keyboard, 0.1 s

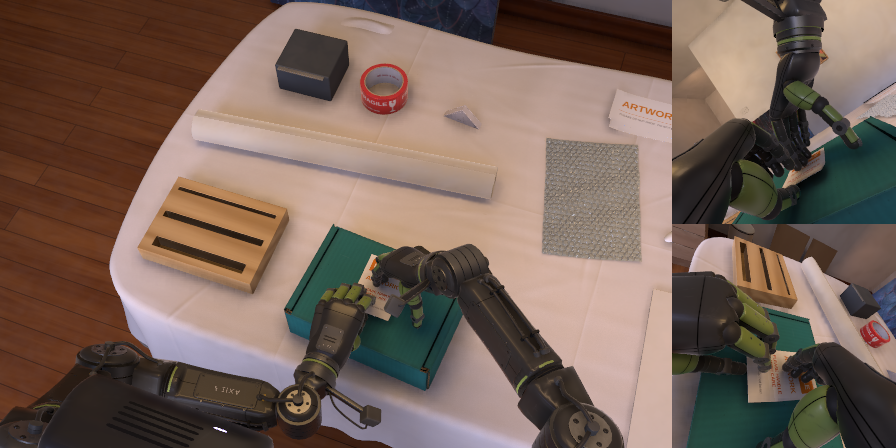R 19 1253 632, -7 99 -10, -58 4 82, 85, tips 15 -3 124, 21 97 126, 4 96 126, -13 97 122, -27 98 106. L -36 1247 614, 30 68 67, -24 74 -63, 16, tips 14 -30 125, 21 -61 126, 4 -61 125, -12 -62 122, -27 -64 109. Base. Camera 1353, -6 85 53, 100 7 0

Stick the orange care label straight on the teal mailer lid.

R> z3 L> s1 thumb 0 -1 0
